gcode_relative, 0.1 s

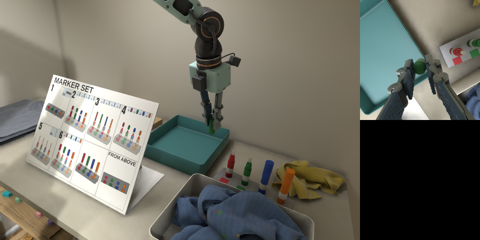R 597 -287 191, 25 -8 -97, -33 -95 0, 20. Base. Camera -10 -490 494, 80 41 -44, 48 -87 6

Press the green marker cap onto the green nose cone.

G91 G1 X-6.4 Y-23.5 Z0.7 A0.0 B-0.5 C-0.7 S11.2
